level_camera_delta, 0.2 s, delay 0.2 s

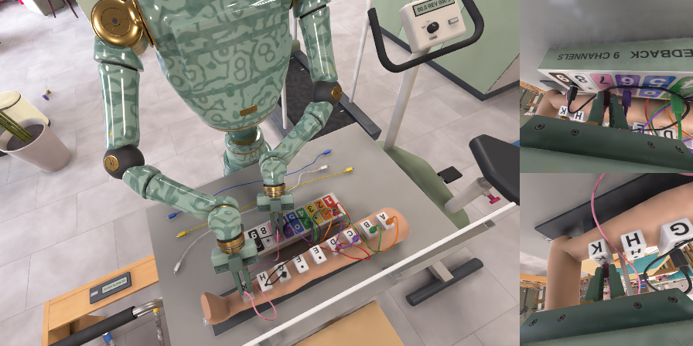R -99 693 91, 18 70 -70, 97 0 24, 11. L -8 754 265, 2 69 -72, 100 0 3, 11. Base. Camera 825, -7 84 54, 100 9 0

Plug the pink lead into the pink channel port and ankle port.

R499519499502500501489 L501519499503500501489
